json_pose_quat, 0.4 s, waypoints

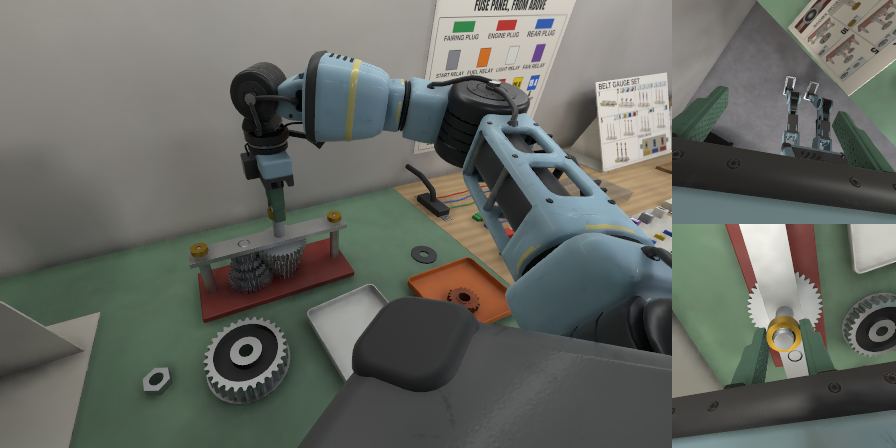R 535 -400 172, 1 -1 -100, -86 50 -1, 33. L 425 261 398, 0 0 -100, 0 -100 0, 110. Base. Head -54 36. Camera 156 -71 491, 48 -65 -58, -81 -59 0
{"right": {"position": [0.535, -0.400, 0.172], "rotation": [0.003, -0.498, 0.867, -0.007], "gripper": 0.033}, "left": {"position": [0.425, 0.261, 0.398], "rotation": [0.000, -1.000, 0.000, 0.000], "gripper": 0.110}, "base": [0.000, 0.000, 0.000], "head": [-0.937, 0.624]}

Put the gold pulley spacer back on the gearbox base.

{"right": {"position": [0.535, -0.400, 0.167], "gripper": 0.000}, "head": [-0.936, 0.624]}
